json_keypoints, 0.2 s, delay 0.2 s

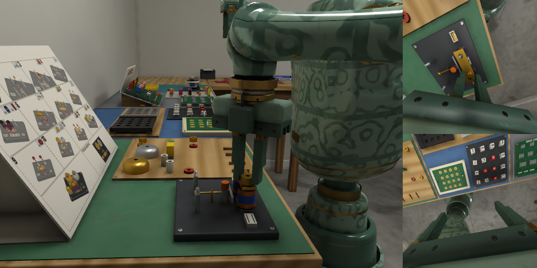R 332 -245 302, 0 0 -100, 0 -100 0, 110. L 385 425 69, 0 0 -100, -81 59 0, 21. Base. Camera 488 893 266, -6 -96 -27, -100 6 1
{"right": {"points": [331.9, -245.0, 422.1, 331.8, -179.9, 302.1, 331.8, -309.9, 302.1]}, "left": {"points": [384.4, 425.1, 189.1, 368.3, 437.1, 69.1, 401.0, 413.1, 69.1]}, "base": [0.0, 0.0, 0.000]}

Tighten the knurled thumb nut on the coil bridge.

{"right": {"points": [331.6, -245.0, 422.4, 331.6, -180.0, 302.4, 331.6, -310.0, 302.4]}, "left": {"points": [384.8, 425.3, 188.6, 379.4, 442.7, 68.6, 390.5, 407.8, 68.6]}, "base": [-0.1, 0.2, 0.000]}
